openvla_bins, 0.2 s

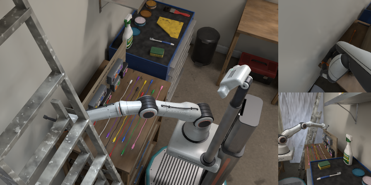R -508 238 1879, -50 70 52, 2 -59 81, 0, tips 25 53 154, 26 79 156, 10 64 89, -14 62 79, -31 60 72. Base. Camera 1737, 5 -61 -79

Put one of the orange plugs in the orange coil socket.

126 113 99 110 125 142 0 127 128 128 128 128 128 128 128 128 128 128 128 128 128 128 128 128 128
